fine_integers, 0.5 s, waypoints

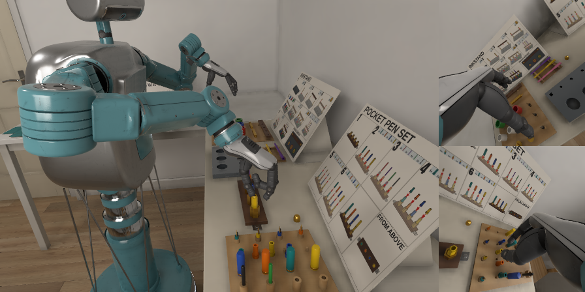R 470 -376 139, 0 0 -100, 87 -49 0, 9, tips 15 30 124, 15 64 125, 7 43 74. L 409 238 225, 0 0 -100, -100 0 0, 96, tips 15 12 123, 21 -106 124, 4 -106 125. Base. Camera 388 -909 492, 0 92 -40, 100 -3 -7
46963,-37563,13869,-27073,-15847,-14,853,1548,3009,12399,1544,6389,12526,675,4335,7363,40915,23822,22509,-22201,22222,-14,9600,1517,1197,12310,2120,-10566,12424,409,-10620,12530,0,0,0

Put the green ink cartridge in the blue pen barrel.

46927,-51264,11755,-27116,-15830,-16,807,1563,3062,12403,1546,6287,12546,671,4340,7380,40904,23822,22526,-22197,22214,4,9600,1516,1196,12310,2121,-10564,12425,409,-10617,12530,-7,-14,-1
